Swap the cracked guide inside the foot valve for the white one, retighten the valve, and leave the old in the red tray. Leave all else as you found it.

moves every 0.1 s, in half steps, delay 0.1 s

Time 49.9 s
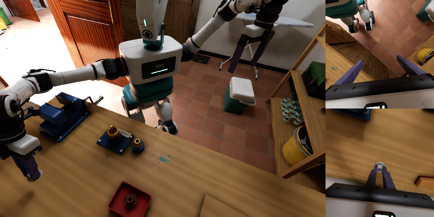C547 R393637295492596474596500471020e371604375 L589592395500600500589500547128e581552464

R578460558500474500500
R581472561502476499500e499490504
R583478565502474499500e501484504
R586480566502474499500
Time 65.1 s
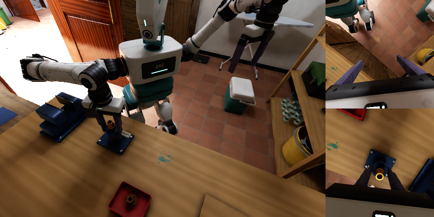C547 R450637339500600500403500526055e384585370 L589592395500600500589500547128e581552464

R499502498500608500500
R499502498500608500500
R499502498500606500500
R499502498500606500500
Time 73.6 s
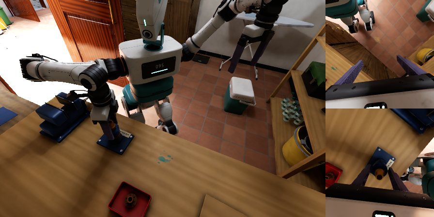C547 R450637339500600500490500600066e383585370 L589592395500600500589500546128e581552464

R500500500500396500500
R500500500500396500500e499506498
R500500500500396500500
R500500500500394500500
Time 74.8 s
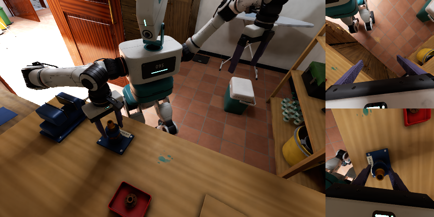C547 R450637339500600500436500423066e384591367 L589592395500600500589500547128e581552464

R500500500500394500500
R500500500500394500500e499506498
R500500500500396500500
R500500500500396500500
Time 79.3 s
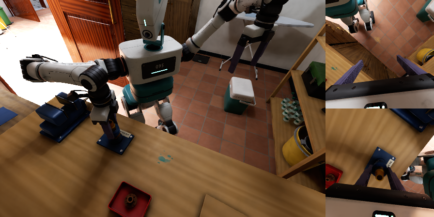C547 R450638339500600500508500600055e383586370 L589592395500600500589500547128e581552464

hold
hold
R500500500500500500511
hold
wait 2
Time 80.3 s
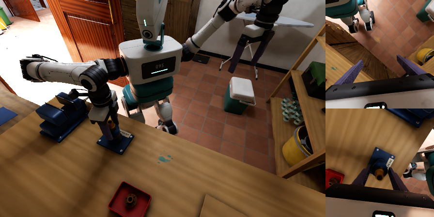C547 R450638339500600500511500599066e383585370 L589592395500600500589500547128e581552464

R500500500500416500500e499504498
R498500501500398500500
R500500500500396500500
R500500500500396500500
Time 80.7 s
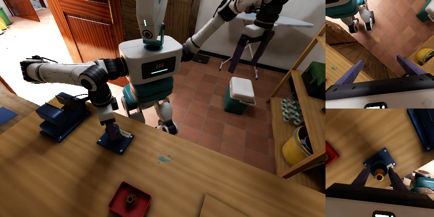C547 R450638339500600500452500588066e383587369 L589592395500600500589500547128e581552464

R500500500500396500500e499508496
R500500500500396500500
R500500500500396500500
R499500498500396500500e499506498
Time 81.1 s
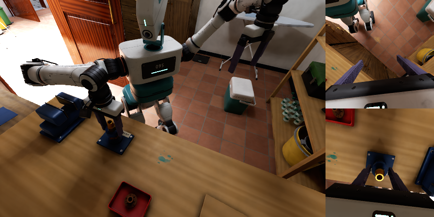C547 R450638339500600500404500529066e383589368 L589592395500600500589500547128e581552464

R499500498499396498500
R500500500499394498500
R500500500500394500500
R500500500500396500500e501502498
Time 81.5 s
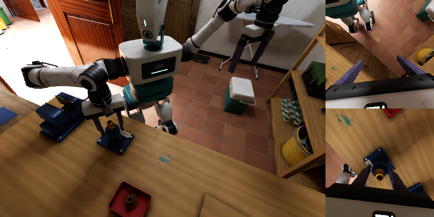C547 R450638339500600500412500452066e383591367 L589592395500600500589500547128e581552464

R500500500500396500500
R501500502500396500500
R500500500500396500500
R500500500500396500500e499504498
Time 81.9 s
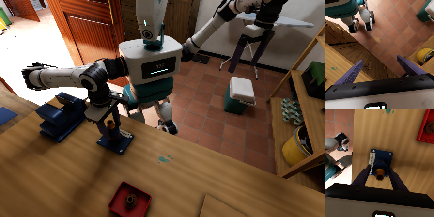C547 R450638339500600500471500404066e384592366 L589592395500600500589500547128e581552464

R500500500500396500500
R500500500500394500500
R500500500500394500500
R500500500500396500500e498502501
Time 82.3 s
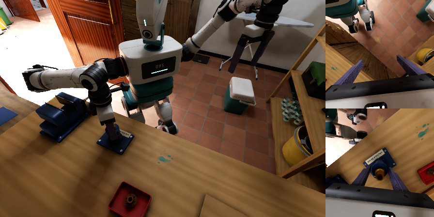C547 R450638339500600500548500412066e384594366 L589592395500600500589500547128e581552464

R500500500500396500500
R500500500500396500500
R500500500500404500500
R500500500500440500500
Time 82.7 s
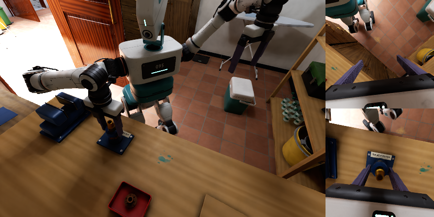C547 R450638339500600500596500471066e384595365 L589592395500600500589500547128e581552464

R500500500500478500500
hold
R500500500500500500460
R500500500500500500460
R500500500500500500460
hold
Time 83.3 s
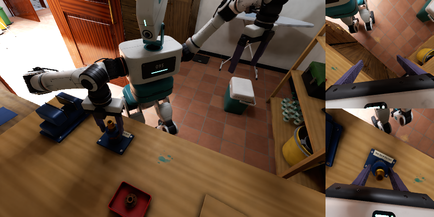C547 R450638339500600500599500489066e384596365 L589592395500600500589500547128e581552464

hold
R500500500500500500460
R500500500500508500490
R500500500500544500490e499492504
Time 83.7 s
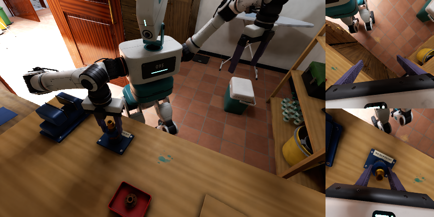C547 R450638339500600500599500488055e384596365 L589592395500600500589500547128e581552464

R500500500500582500490
R500500500500600500500
R500500500500602500500
R500500500500602500500e499490504
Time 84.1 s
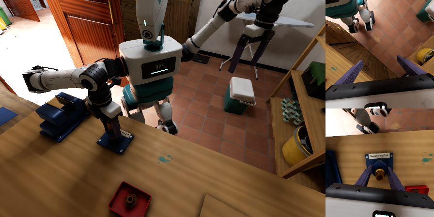C547 R450638339500600500575500434055e384595365 L589592395500600500589500547128e581552464

R500500500500604500500
R500500500500604500500
R500500500500604500500
R500500500500602500500e499490504
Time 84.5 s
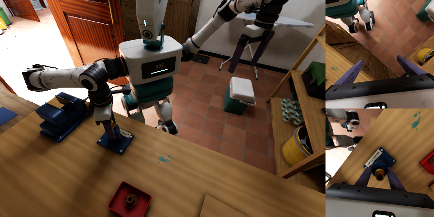C547 R450638339500600500508500400055e384593366 L589592395500600500589500547128e581552464

R500500500500602500500
R500500500500604500500
R500500500500604500500e499492504
R500500500500602500500
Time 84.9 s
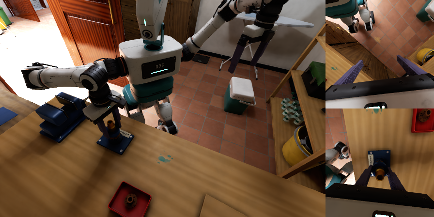C547 R450638339500600500436500423055e384592367 L589592395500600500589500547128e581552464

R500500500500602500500
R500500500500604500500e499492504
R500500500500604500500
R500500500500604500500
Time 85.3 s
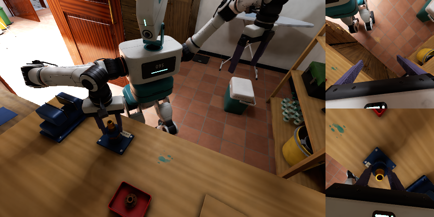C547 R450638339500600500401500490055e383590367 L589592395500600500589500547128e581552464

R500500500500600500500e498490507
R500500500500588500500
R500500500500572500500
R500500500500554500500
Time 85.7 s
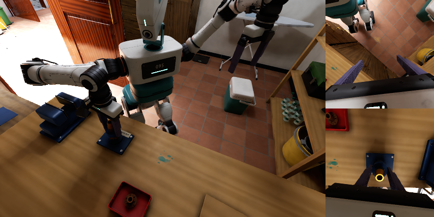C547 R450638339500600500417500556055e383588368 L589592395500600500589500547128e581552464

R500500500500544500500
R500500500500542500500
R499500498500542500500
R498500499500528500490
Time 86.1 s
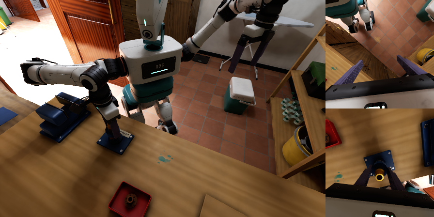C547 R450638339500600500437500578057e383588369 L589592395500600500589500547128e581552464

R500500500500514500490
R500500500500508500490
hold
R500500500500504500500
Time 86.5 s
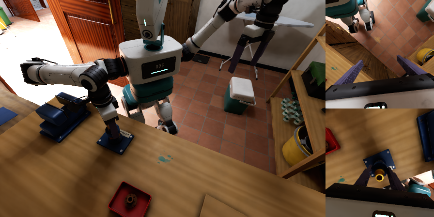C547 R450638339500600500443500582056e383588369 L589592395500600500589500547128e581552464

hold
hold
hold
hold
R500500500500504500529
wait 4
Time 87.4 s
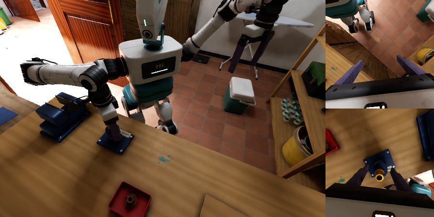C547 R450638339500600500444500583085e383588369 L589592395500600500589500547128e581552464

hold
R500490500e503488503
R500474500
R500450500
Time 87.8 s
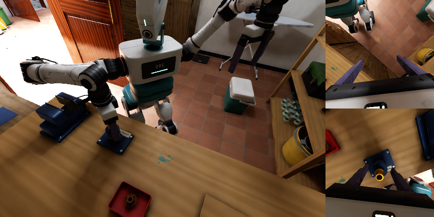C547 R450636339500600500445500583085e383587369 L589592395500600500589500546128e581552464

R500428500
R502414501
R505412505
R515422517e529456509
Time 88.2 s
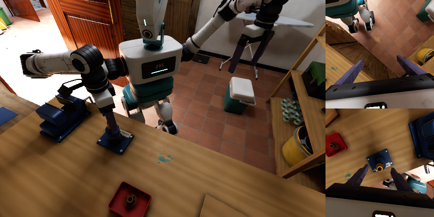C547 R450620339500600500445500583085e386581370 L589592395500600500589500547128e581552464

R530438534e530456511
R544458548e531460508
R557478557e531464506
R554490554
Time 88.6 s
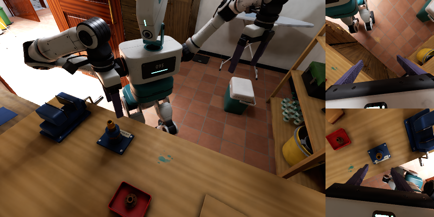C547 R458608347500600500445500583085e393572372 L589592395500600500589500547128e581552464

R540494543
R524496527
hold
R502500501
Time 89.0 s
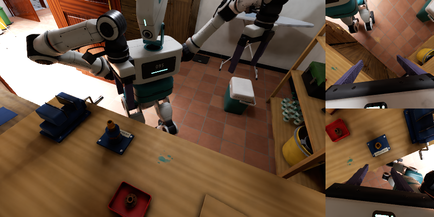C547 R465607355500600500445500583085e398567372 L589592395500600500589500547128e581552464

hold
hold
hold
hold
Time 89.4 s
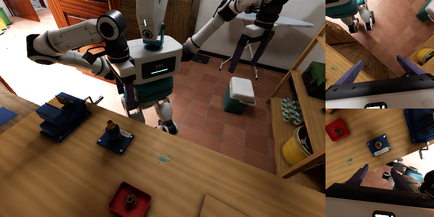C547 R466607355500600500445500583085e398567372 L589592395500600500589500547128e581552464

hold
hold
hold
hold
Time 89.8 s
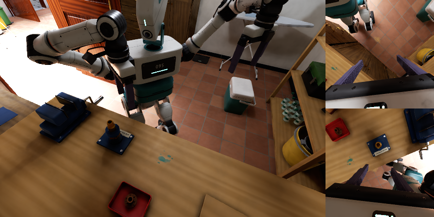C547 R466607355500600500445500583085e398567372 L589592395500600500589500547128e581552464

done
